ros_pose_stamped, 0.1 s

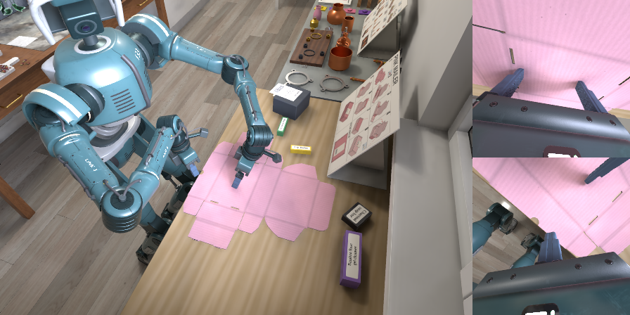R 315 -55 52, 21 4 -98, 83 -54 16, 0. L 453 19 17, -32 0 -95, 0 -100 0, 103. Base. Camera 736 -615 862, -29 61 -74, 93 37 -5
right_pose: {position: {x: 0.3145, y: -0.0550, z: 0.0519}, orientation: {x: 0.871, y: 0.478, z: 0.103, w: 0.034}}
right_gripper: {position: 0.0000}
left_pose: {position: {x: 0.4534, y: 0.0195, z: 0.0174}, orientation: {x: 0.987, y: -0.001, z: -0.160, w: 0.000}}
left_gripper: {position: 0.1034}
base: {forward: 0.0000, left: 0.0000, turn_left: 0.000}

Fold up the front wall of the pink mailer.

right_pose: {position: {x: 0.2977, y: -0.0547, z: 0.0493}, orientation: {x: 0.926, y: 0.353, z: 0.134, w: 0.032}}
right_gripper: {position: 0.0005}
left_pose: {position: {x: 0.4372, y: 0.0199, z: -0.0007}, orientation: {x: 0.985, y: -0.004, z: -0.175, w: -0.001}}
left_gripper: {position: 0.1040}
base: {forward: 0.0001, left: 0.0000, turn_left: 0.000}
